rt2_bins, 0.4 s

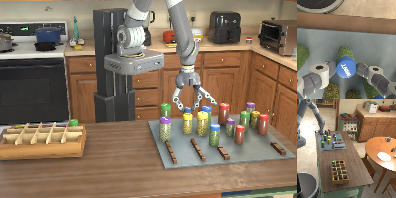R 474 -1 90, 3 4 -100, 54 84 4, 29, tips 0 -28 176, 30 125 157, 0 24 179, -30 124 157. Base. Camera 1414 -1100 660, -69 63 -35, 67 74 0

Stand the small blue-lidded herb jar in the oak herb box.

0 128 128 129 128 128 128 235 128 139 124 128 119 135 128 112 121 128 119 135 128 128 128
